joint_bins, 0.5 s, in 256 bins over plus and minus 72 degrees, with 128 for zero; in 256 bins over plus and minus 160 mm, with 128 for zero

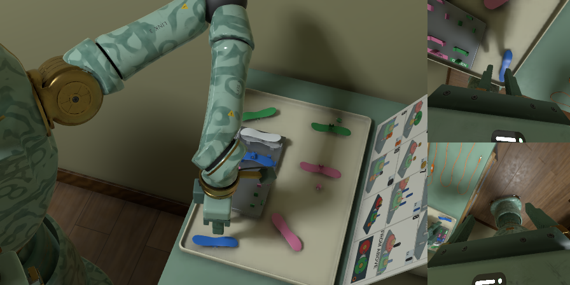R joints 137 9 -95 88 -94 112 -138, 449 17 277, 0 0 -100, 0 -100 0, 110. L joints 40 106 -40 134 116 -85 116, 336 413 61, 0 0 -100, 83 -55 0, 26. Torso joints 215. Base. Camera 881 111 1096, -54 29 -79, 48 88 0

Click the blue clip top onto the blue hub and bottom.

128 128 128 128 128 128 128 255 123 119 130 127 122 124 138 61 128 128 128 128
